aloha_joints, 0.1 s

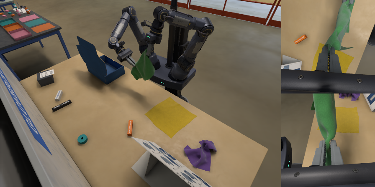R joints -10 14 -1 100 44 66 -101, 422 -24 1034, -1 87 -50, 100 1 0, 9. L joints -14 9 25 70 -23 93 -56, 425 112 1171, 31 -16 -94, -95 -5 -31, 2. Torso joints 390. Base. Camera 1095 649 1675, -52 -49 -70, -64 77 -6
[-0.244, 0.160, 0.437, 1.226, -0.402, 1.615, -0.980, 0.02, -0.176, 0.245, -0.026, 1.753, 0.773, 1.160, -1.756, 0.09, 0.390, 0.000, 0.000, 0.000]

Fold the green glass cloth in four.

[-0.244, 0.160, 0.437, 1.226, -0.403, 1.615, -0.980, 0.00, -0.160, 0.249, -0.028, 1.767, 0.791, 1.162, -1.787, 0.36, 0.390, 0.000, 0.000, 0.000]
